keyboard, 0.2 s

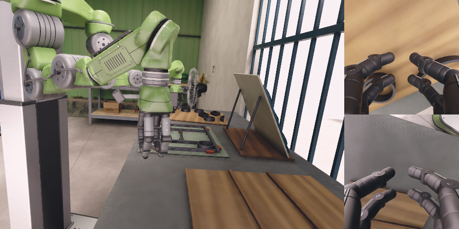R -35 188 477, 0 100 0, -31 0 95, 17, tips 18 -16 147, 18 17 147, -18 16 146, -18 -16 146. L 33 250 1402, 0 100 -2, -64 -1 -77, 20, tips 19 18 147, 18 -18 147, -18 -18 147, -18 18 146. Base. Camera 314, 1 21 98, 100 -7 0

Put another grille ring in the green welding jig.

R> x1 L> a4 f1 w53 q1 x1
